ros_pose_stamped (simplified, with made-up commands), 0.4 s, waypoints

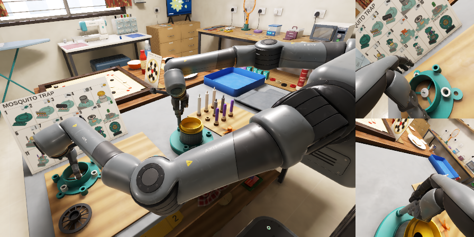R 589 139 130, 2 1 -100, 63 -78 0, 9, tips 17 32 123, 24 57 125, 6 58 124, -13 42 57. L 617 600 78, -1 0 -100, -100 1 1, 96, tips 17 23 117, 30 -116 118, 6 -117 119, -19 -117 115. Base. Camera -22 574 598, 68 -48 -55, -60 -80 -4
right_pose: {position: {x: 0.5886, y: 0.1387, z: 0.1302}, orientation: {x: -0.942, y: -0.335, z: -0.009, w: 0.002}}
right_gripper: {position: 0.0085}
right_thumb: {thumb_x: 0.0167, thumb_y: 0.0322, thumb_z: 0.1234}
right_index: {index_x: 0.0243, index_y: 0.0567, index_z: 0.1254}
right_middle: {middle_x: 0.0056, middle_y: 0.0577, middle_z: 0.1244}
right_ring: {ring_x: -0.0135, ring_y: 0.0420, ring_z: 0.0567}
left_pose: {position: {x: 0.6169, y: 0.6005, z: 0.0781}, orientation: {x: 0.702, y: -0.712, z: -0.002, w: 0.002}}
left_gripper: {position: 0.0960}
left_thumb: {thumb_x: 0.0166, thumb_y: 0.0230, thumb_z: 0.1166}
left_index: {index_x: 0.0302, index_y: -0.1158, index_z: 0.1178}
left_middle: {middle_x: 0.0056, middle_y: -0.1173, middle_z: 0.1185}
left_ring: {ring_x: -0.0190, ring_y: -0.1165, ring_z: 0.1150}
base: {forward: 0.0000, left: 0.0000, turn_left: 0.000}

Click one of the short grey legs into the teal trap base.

right_pose: {position: {x: 0.5896, y: 0.1386, z: 0.1141}, orientation: {x: -0.942, y: -0.336, z: -0.011, w: 0.002}}
right_gripper: {position: 0.0000}
right_thumb: {thumb_x: 0.0193, thumb_y: 0.0489, thumb_z: 0.1178}
right_index: {index_x: 0.0234, index_y: 0.0461, index_z: 0.1213}
right_middle: {middle_x: 0.0056, middle_y: 0.0500, middle_z: 0.1206}
right_ring: {ring_x: -0.0132, ring_y: 0.0412, ring_z: 0.0572}
left_pose: {position: {x: 0.6169, y: 0.6006, z: 0.0779}, orientation: {x: 0.702, y: -0.712, z: -0.002, w: 0.002}}
left_thumb: {thumb_x: 0.0166, thumb_y: 0.0229, thumb_z: 0.1160}
left_index: {index_x: 0.0297, index_y: -0.1158, index_z: 0.1181}
left_middle: {middle_x: 0.0056, middle_y: -0.1174, middle_z: 0.1185}
left_ring: {ring_x: -0.0194, ring_y: -0.1165, ring_z: 0.1150}
